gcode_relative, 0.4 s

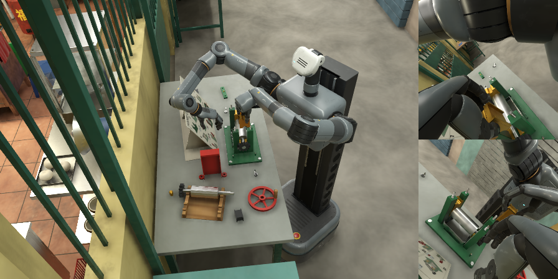R 391 -313 261, 1 1 -100, -90 43 0, 49, tips 17 14 124, 26 79 125, 6 79 125, -15 79 121. L 241 -216 284, 0 0 -100, 56 83 0, 28, tips 17 -24 123, 25 -68 125, 6 -68 124, -14 -68 120. Base. Camera 1103 781 1547, -37 -58 -73, -79 61 -9

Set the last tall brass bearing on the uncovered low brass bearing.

T1 G91 G1 X0.0 Y0.0 Z0.0 A0.0 B0.0 C0.0 S49.1
T2 G91 G1 X-8.3 Y-12.6 Z-16.1 A0.0 B0.0 C0.0 S13.1
